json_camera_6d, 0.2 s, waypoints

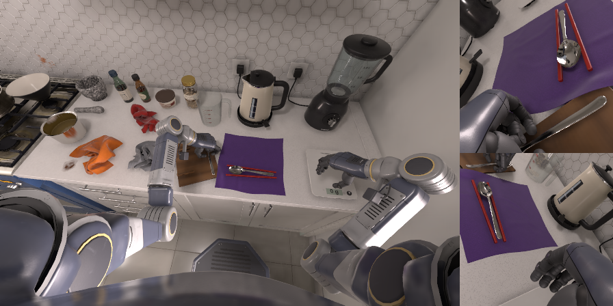R 326 83 575, 0 54 84, -57 -69 45, 45, tips 15 17 124, 21 77 125, 4 77 125, -12 78 122, -28 80 109. L -92 12 772, 0 54 84, -96 23 -15, 9, tips 17 -30 107, 17 -64 108, 6 -44 74, -10 -41 66, -21 -39 59. Base. Head 6 57. Camera 1095, 0 -54 -84
{"right": {"position": [0.326, 0.083, 0.575], "rotation": [-0.824, 0.476, -0.306, -0.566, -0.694, 0.445], "gripper": 0.045, "thumb": [0.015, 0.017, 0.124], "index": [0.021, 0.077, 0.125], "middle": [0.004, 0.077, 0.125], "ring": [-0.012, 0.078, 0.122], "little": [-0.028, 0.080, 0.109]}, "left": {"position": [-0.092, 0.012, 0.772], "rotation": [0.271, 0.812, -0.517, -0.963, 0.226, -0.149], "gripper": 0.009, "thumb": [0.017, -0.030, 0.107], "index": [0.017, -0.064, 0.108], "middle": [0.006, -0.044, 0.074], "ring": [-0.010, -0.041, 0.066], "little": [-0.021, -0.039, 0.059]}, "base": [0.000, 0.000, 0.000], "head": [0.098, 0.999]}

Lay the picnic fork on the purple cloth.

{"right": {"position": [0.326, 0.083, 0.576], "rotation": [-0.824, 0.477, -0.306, -0.566, -0.694, 0.446], "gripper": 0.044, "thumb": [0.015, 0.017, 0.124], "index": [0.021, 0.077, 0.125], "middle": [0.004, 0.077, 0.125], "ring": [-0.012, 0.078, 0.122], "little": [-0.028, 0.081, 0.110]}, "left": {"position": [-0.093, 0.012, 0.771], "rotation": [0.271, 0.812, -0.517, -0.963, 0.226, -0.149], "gripper": 0.003, "thumb": [0.017, -0.034, 0.107], "index": [0.018, -0.059, 0.108], "middle": [0.006, -0.044, 0.075], "ring": [-0.010, -0.041, 0.066], "little": [-0.021, -0.039, 0.059]}, "base": [0.000, 0.000, 0.000], "head": [0.098, 0.999]}
